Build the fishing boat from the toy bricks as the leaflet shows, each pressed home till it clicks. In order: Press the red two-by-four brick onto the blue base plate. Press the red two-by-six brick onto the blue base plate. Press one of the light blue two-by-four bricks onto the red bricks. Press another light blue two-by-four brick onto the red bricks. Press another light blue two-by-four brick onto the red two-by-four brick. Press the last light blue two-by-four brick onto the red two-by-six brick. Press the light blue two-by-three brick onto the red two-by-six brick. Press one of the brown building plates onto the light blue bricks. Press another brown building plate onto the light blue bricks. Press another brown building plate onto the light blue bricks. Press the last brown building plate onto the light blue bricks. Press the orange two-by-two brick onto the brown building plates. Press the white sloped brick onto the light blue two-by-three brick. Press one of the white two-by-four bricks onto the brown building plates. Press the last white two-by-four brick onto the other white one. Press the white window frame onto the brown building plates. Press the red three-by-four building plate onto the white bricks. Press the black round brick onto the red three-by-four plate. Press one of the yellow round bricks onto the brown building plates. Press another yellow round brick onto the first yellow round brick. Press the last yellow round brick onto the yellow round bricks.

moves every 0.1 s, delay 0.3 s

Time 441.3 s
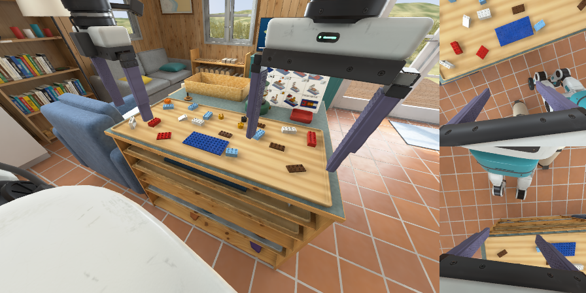C541 R532543301500600500419500559128e579490244 L444546341500600500581500441128e391498292

hold
B500500502
B500500508
B500500515
B500500523
L499500500 B500500530
B500500538
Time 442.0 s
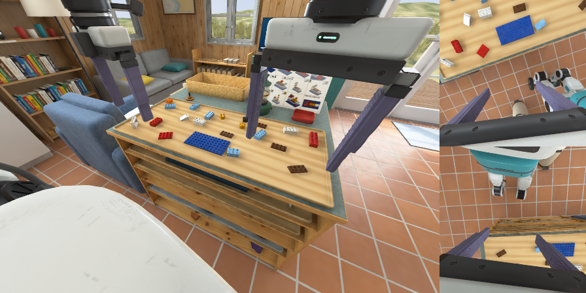C541 R532543301500600500419500559128e579490244 L444546341500600500581500441128e392498293

R499500500 B500500544
B500500550
B500500556
L499500499 B500500562
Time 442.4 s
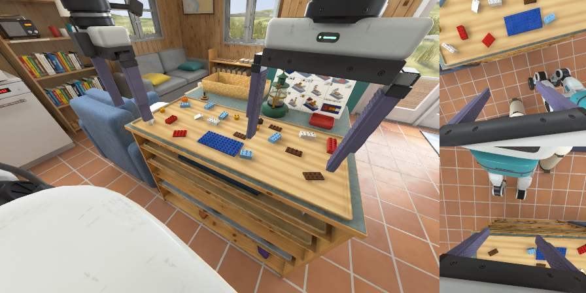C541 R532543301500600500419500559128e580490243 L444546341500600500581500441128e392498294

B500500566
B500500570
B500500574
B500500577
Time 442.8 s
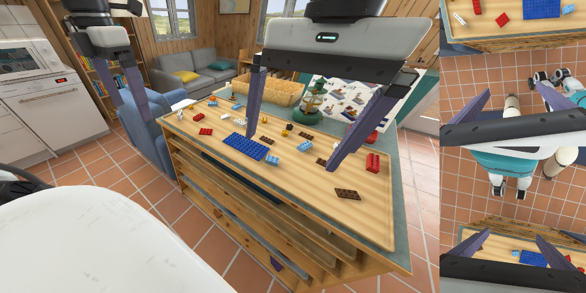C541 R532543301500600500419500559128e580490242 L444546341500600500581500441128e393499294

R499500501 B500500579
B500500581
R500500500 B500500581
B500500581
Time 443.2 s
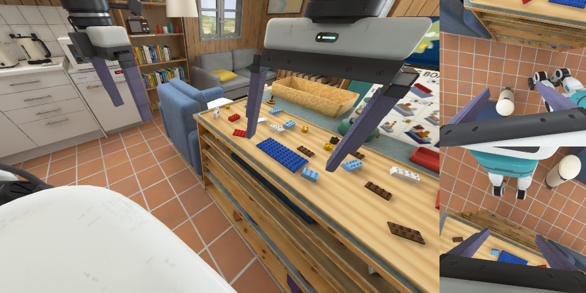C541 R532543301500600500419500559128e580490242 L444546341500600500581500441128e393499295

B500500581
B500500580
B500500577
B500500574
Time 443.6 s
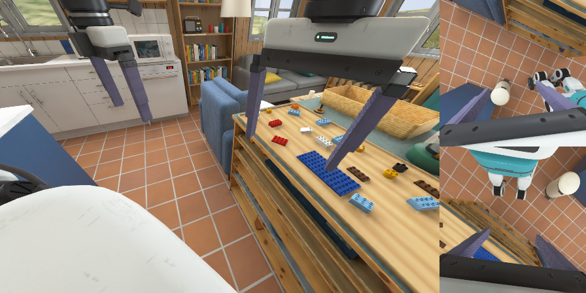C541 R532543301500600500419500559128e580490242 L444546341500600500581500441128e393499295

B500500571
B500500567
B500500562
B500500557
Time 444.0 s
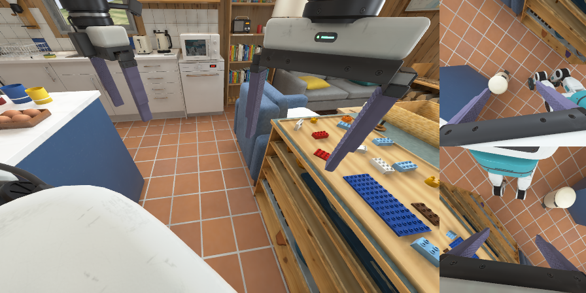C541 R532543301500600500419500559128e580490242 L444546341501600500581500441128e393499294

B500500551
B500500545
B500500538
R501500499 L501500500 B500500531
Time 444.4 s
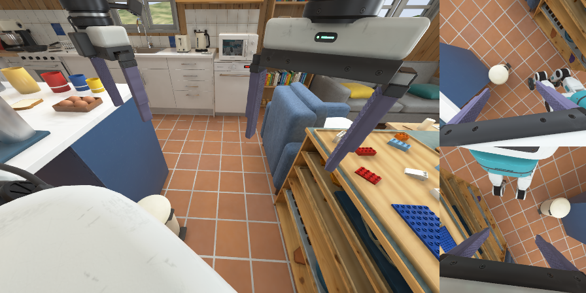C541 R532543301500600500419500559128e580490243 L444546341500600500581500441128e392499294

B500500524
B500500517
L501500501 B500500509
R501500500 B502500503
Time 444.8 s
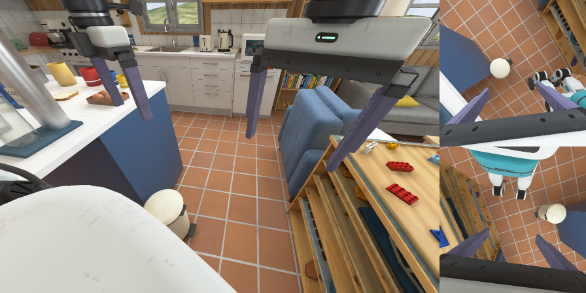C541 R532543301500600500419500559128e579490244 L444546341500600500581500441128e392499293

B511500500
B524500500
B537500501
B547500501
